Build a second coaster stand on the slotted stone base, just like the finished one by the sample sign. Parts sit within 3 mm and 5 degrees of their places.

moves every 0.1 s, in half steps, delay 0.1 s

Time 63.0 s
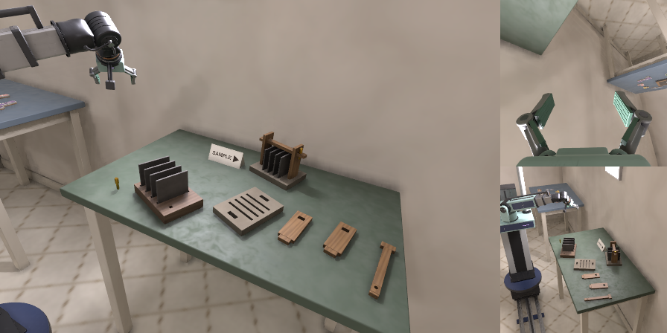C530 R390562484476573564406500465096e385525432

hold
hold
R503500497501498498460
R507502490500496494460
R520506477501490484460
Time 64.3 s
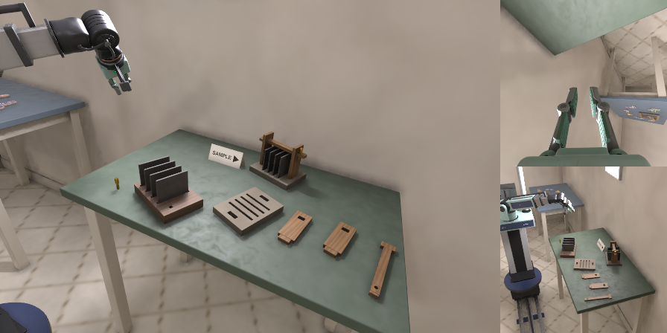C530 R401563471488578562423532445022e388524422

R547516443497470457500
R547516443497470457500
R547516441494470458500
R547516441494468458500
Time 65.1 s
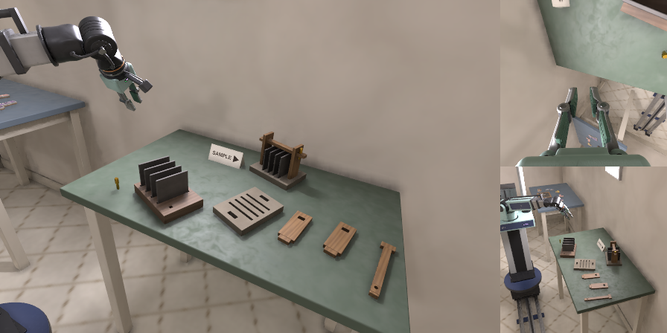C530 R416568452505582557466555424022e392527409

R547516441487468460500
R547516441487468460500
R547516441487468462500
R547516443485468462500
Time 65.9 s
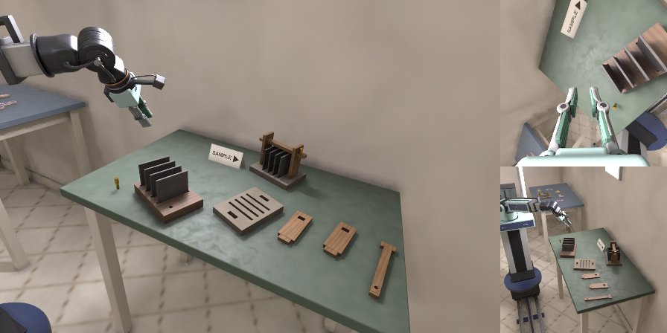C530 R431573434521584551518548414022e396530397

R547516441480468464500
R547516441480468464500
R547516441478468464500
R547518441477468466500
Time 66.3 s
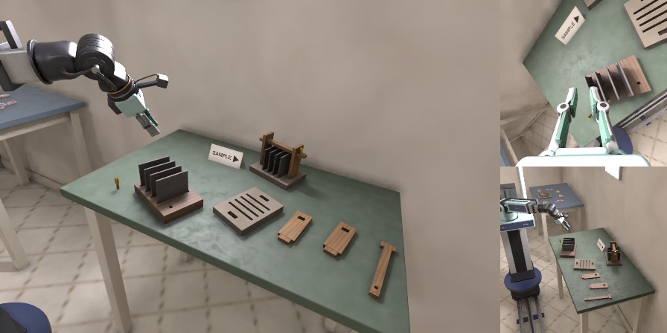C530 R439576425529583547542533415022e399532391

R547522443477468466500
R548532448477470468500
R544544453478474470500
R536550465482480478500
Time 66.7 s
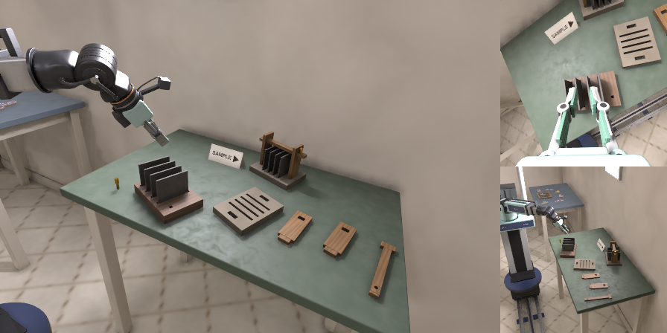C530 R446579416537582543561513422022e401535386

R525548479488486486500
R516538490
R508524496
hold
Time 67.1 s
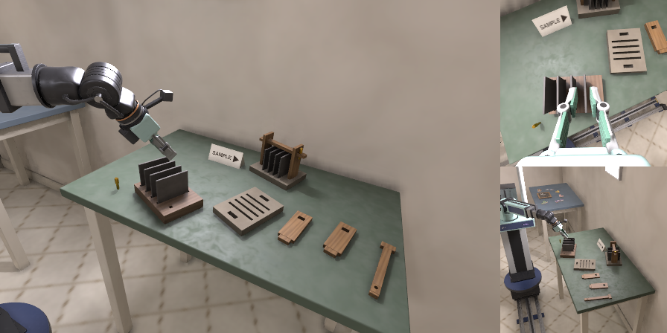C530 R451587411541582540569501427022e403541383

R500504500
hold
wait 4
R500510500
R500522500
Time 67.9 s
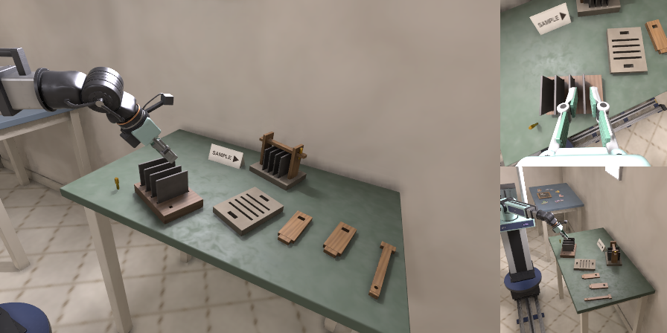C530 R452588411542582540569500428022e404543383

R501542503
R501558503
R501564503
R503558503
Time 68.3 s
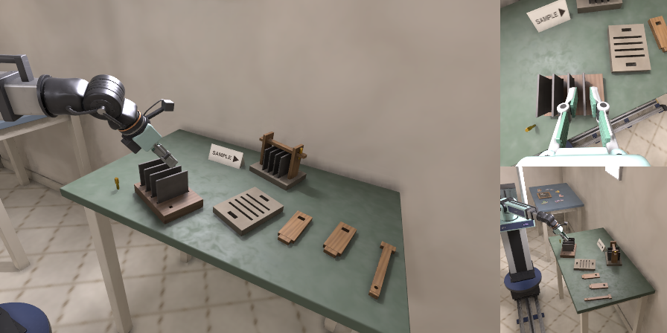C530 R452593412542582540569500428022e404547384

R503552503
R505546506
R505538504
R503526503
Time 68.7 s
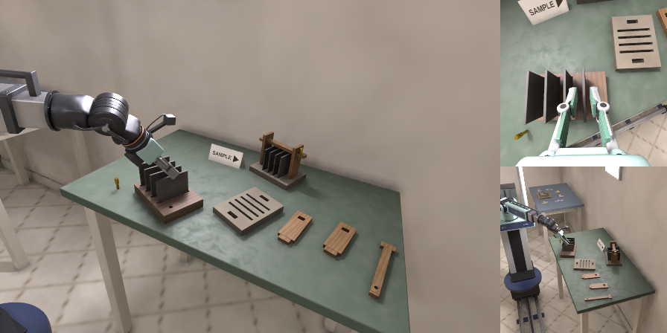C530 R452602412542582540569500428022e404554384

hold
hold
hold
R500500500500500500478
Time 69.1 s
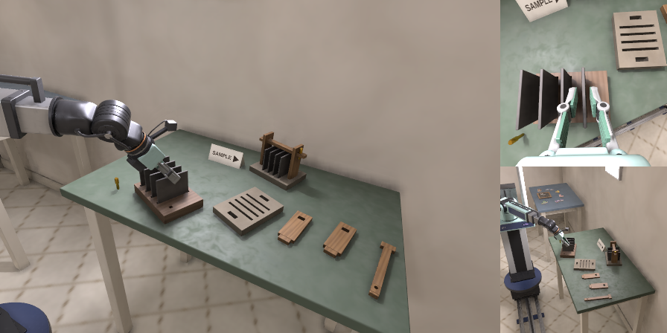C530 R453605413542582540569500428022e405557385

hold
hold
hold
hold
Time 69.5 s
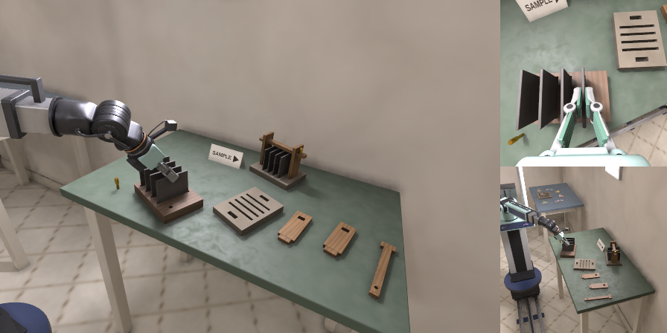C530 R453605413542582540569500428006e405557385

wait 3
R500482500
R500460500
R502430501500502500500
R504416499500504500500
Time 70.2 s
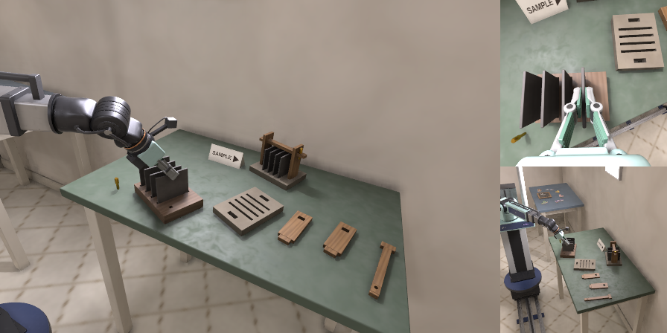C530 R453602413542582540569500428006e405555385

R518430501499512504500
R535458502498524508500
R553484506496534511500
R565496506496544511500
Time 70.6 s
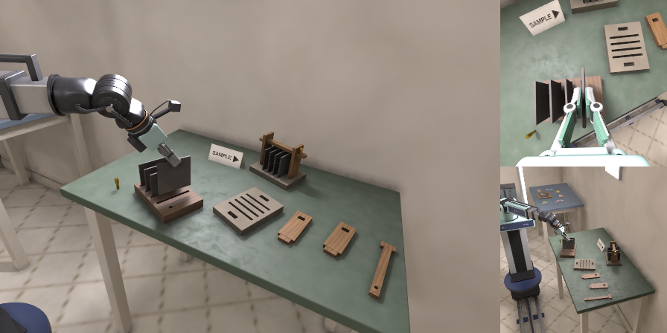C530 R456592413542583536563501423006e407546386

R571500507496548511500
R574500506495552511500
R574500506495552509500
R574500506495554509500
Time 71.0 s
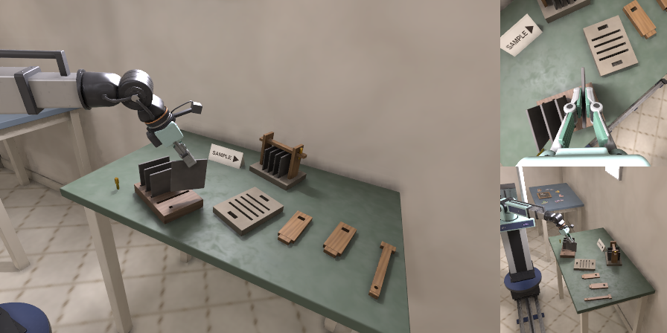C530 R467592414544587522541503409006e416544393

R574500506496554507500
R575500507496554505500
R575500507495554503500
R575500507496552501500
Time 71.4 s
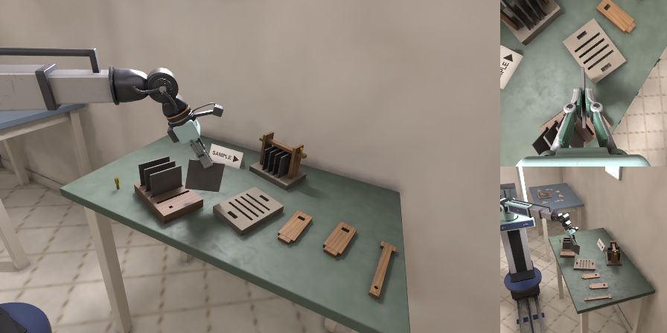C530 R479592415545589507513501401006e428543402

R574502506496554499500
R574502506497554497500
R573500508495554494500
R574500506495552494500
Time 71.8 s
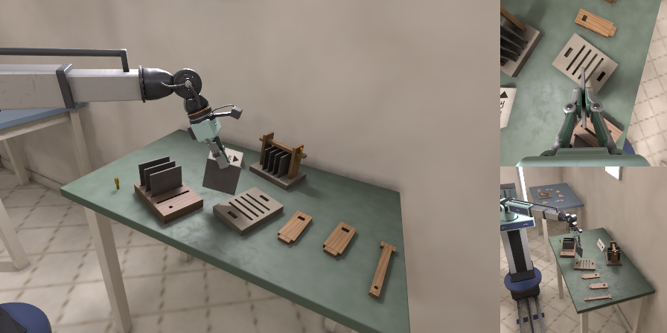C530 R490593416545589492484499401006e440543411

R574500506496552492500
R574500506497552491500
R573502508495552488500
R573504508495552488500
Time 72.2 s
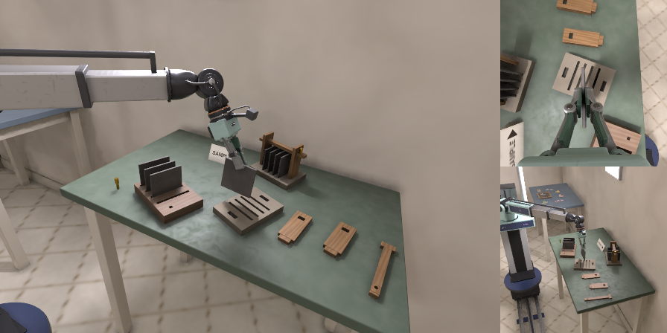C530 R502593417544587477456498410006e452544420

R572512505494550486500
R568518504494546486500
R551526503495534488500
R532530504498524493500
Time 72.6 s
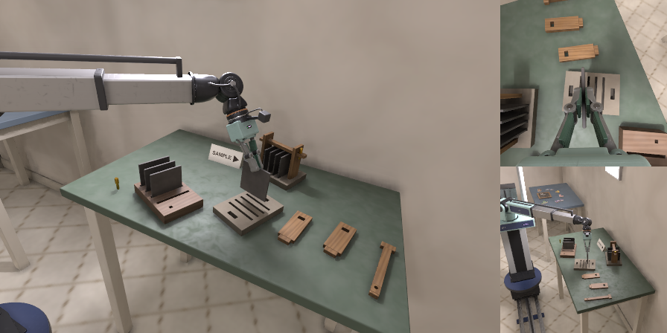C530 R513595418542583463434500425006e465547429

R516526503499512496500
R506516502
hold
R500502500
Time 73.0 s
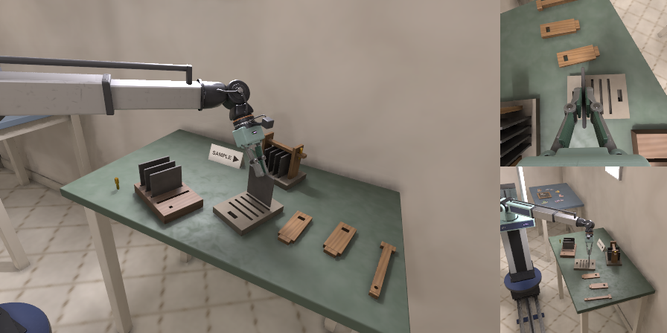C530 R516599418541581459428501430006e470552432

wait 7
R500500500
R500502500
R499506502
R499508502
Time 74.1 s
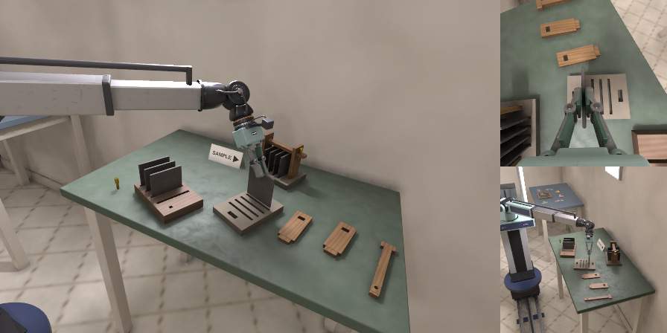C530 R516599418541581459428501430006e470552432

R499510502499500502500
R499512502
R500512500
R500514500
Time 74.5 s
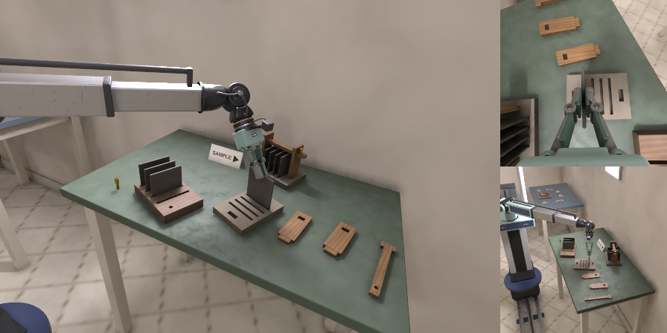C530 R516601418541582459428501430006e470554432

R500514500
R500514500
R500514500
R500514500
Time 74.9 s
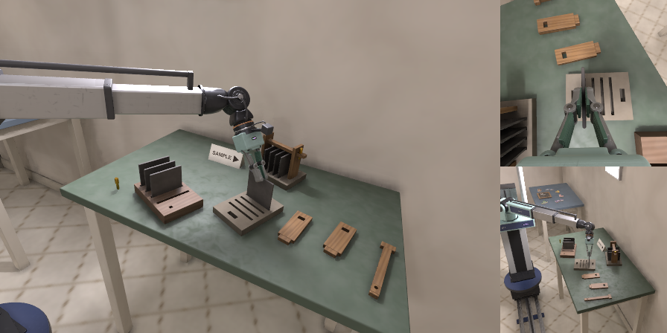C530 R516604418541582459428500430006e470556432

R500512500
R500508500
hold
R498502499
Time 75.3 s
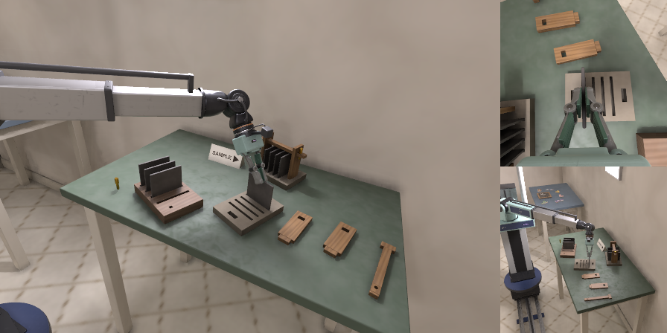C530 R516605418541582459428501430006e470558432

hold
hold
R500502500498500499510
R500502500498500499506
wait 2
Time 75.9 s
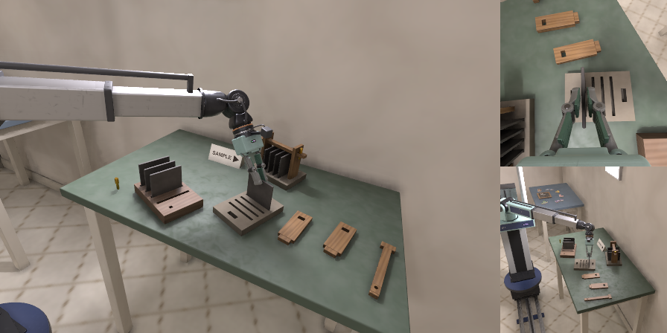C530 R516606418541581459428501430016e470558432

hold
hold
hold
hold
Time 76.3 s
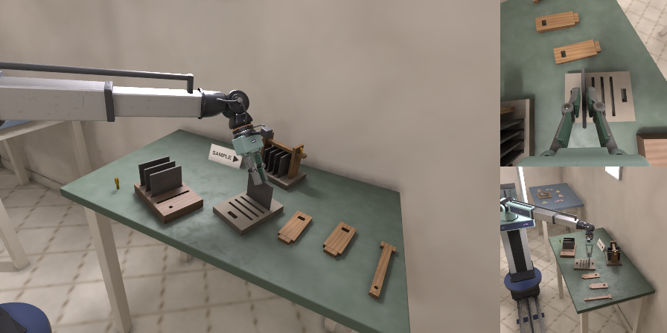C530 R516606418541581458428501430012e470558432

hold
hold
R500482500
R500460500
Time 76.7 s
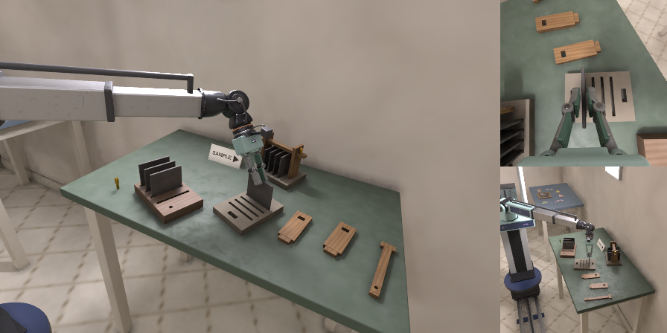C530 R516606418541581458428501430012e470558432

R498434499502498501500
R494420500501496503500
R479434500503488505500
R463458499502478507510
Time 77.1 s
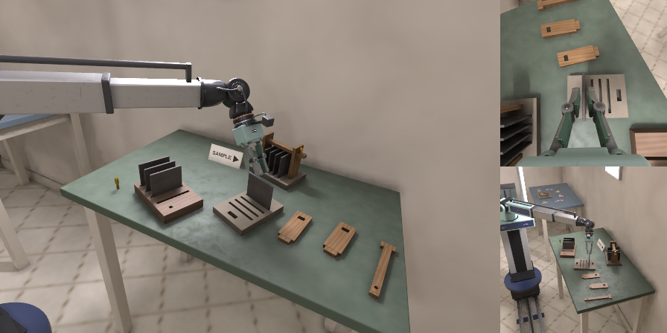C530 R516598418541582459429501430012e470551432

R442480497503466511500
R430488497505456512500
R421490499505452512500
R416490499505450512500
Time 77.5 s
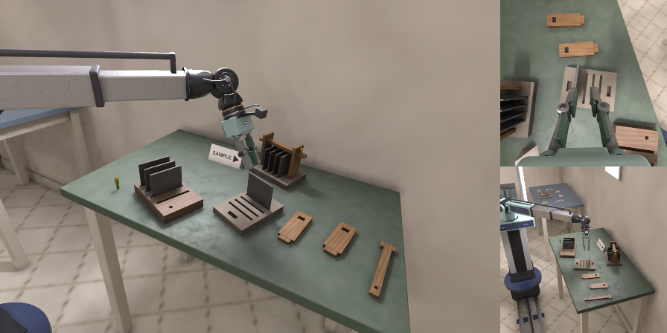C530 R507592418543585469443498418022e461545428

R415492499505448510500
R415492497505448510500
R415492497506446508500
R417490497505446506500
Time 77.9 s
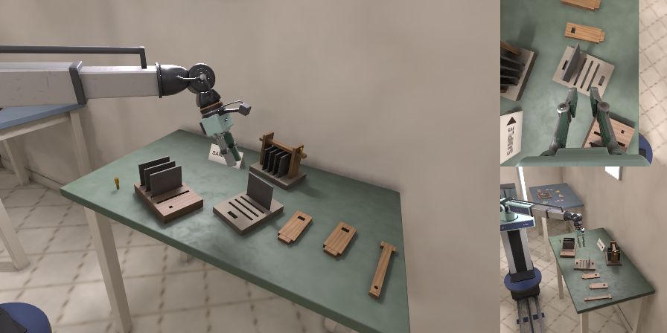C530 R494590418545588483468498405022e447542419

R416490499505446504500
R416490499506448502500
R415490499504448501500
R415490499504448499500
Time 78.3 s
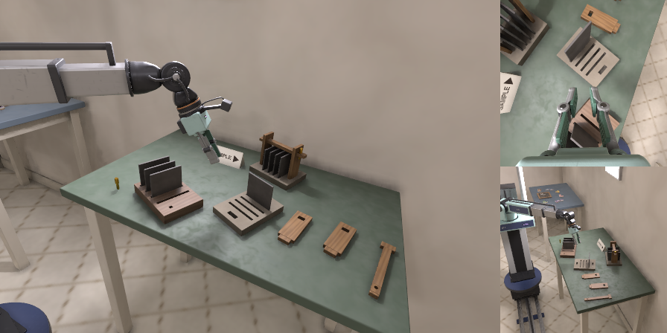C530 R481589417546589499497500400022e433540411

R415492499505446497500
R415492499506446495500
R417492497504446493500
R416490499505448491500
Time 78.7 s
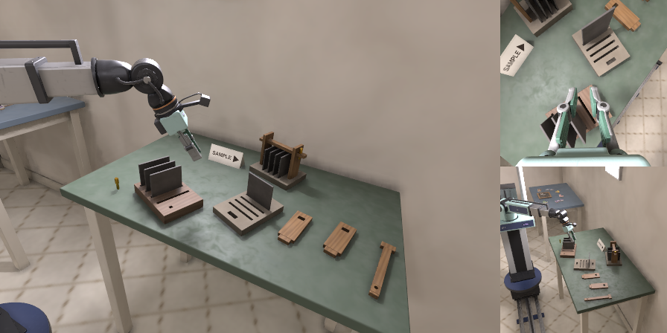C530 R467588417545588514526502403022e420539402

R416492499505448491500
R416496499505450489500
R420508500506450487500
R427520500504454487500
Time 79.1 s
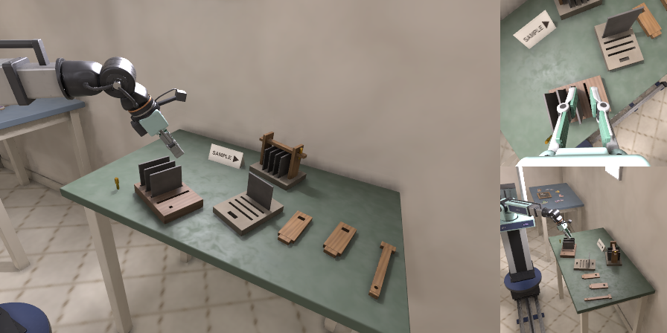C530 R454586417543585529552502415022e407539394

R447532502504464489500
R465538504502476492500
R484532504
R495524503
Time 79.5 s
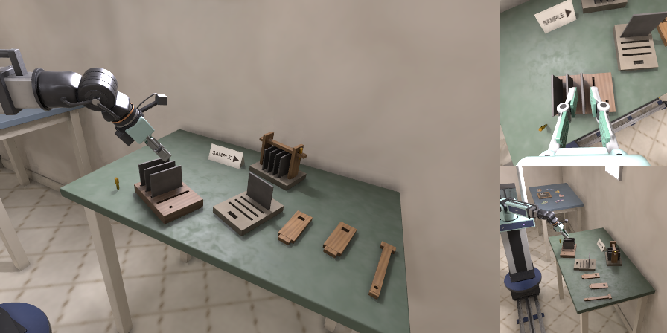C530 R446591417542582539567500426022e398544389

R499512502
hold
hold
hold
hold
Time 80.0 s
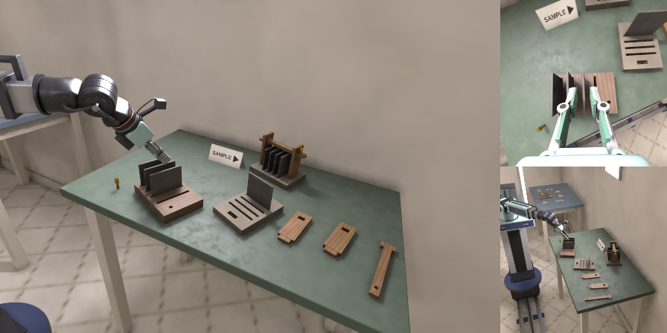C530 R445593418542582540568500427022e397547388

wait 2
R501516503500498500500
R501532504
R503540505
R503540505
R505540504
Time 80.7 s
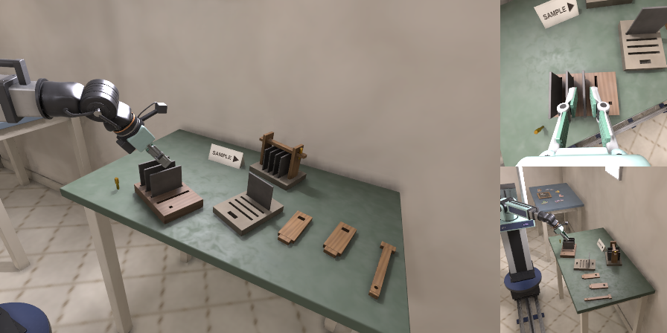C530 R446597418541582540569501428022e398550389

R505544504
R505538504
R503528503
R501516503
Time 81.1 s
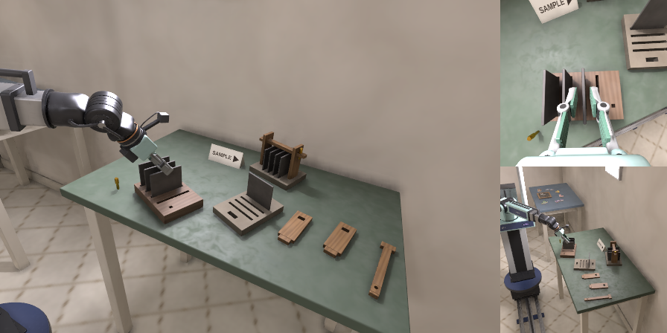C530 R446604419541582540569500428022e399555389

hold
hold
hold
R500500500498500499478
hold
